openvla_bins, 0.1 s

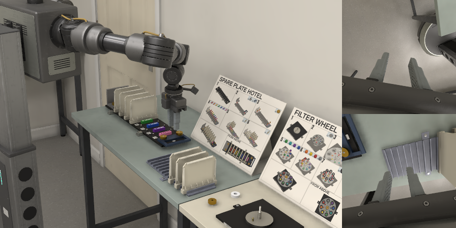R 10 41 2017, 0 93 38, 52 33 -79, 30. L -529 -253 2667, 0 93 37, -3 37 -93, 40. Base. Camera 947, 0 -93 -37

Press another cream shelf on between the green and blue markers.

135 137 110 128 128 128 70 128 128 128 128 128 128 93 128 128 128
